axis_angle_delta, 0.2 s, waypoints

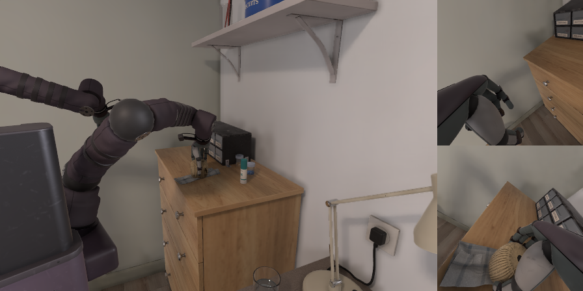R 35 -629 38, 0 0 -100, 90 -43 0, 65, tips 15 2 140, 21 80 141, 3 83 140, -13 78 136, -28 78 121. L 271 -370 151, -6 -12 -99, -91 42 1, 23, tips 15 -15 140, 14 -70 141, 6 -35 80, -9 -32 70, -22 -32 62. Camera -785 -61 410, 74 -62 -26, -64 -77 0

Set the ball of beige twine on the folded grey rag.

right position: 0.0 0.0 0.0; gripper: 5.0; thumb: -0.1 0.4 0.0; index: 0.0 -0.3 0.1; middle: 0.0 -0.2 0.0; ring: 0.0 -0.1 0.0; little: 0.0 0.0 0.0
left position: 0.0 0.0 0.0; rotation: -0.18 0.52 -0.84 0.1; thumb: 0.0 0.0 0.0; index: 0.0 0.0 0.0; middle: 0.0 0.0 0.0; ring: 0.0 0.0 0.0; little: 0.0 0.0 0.0
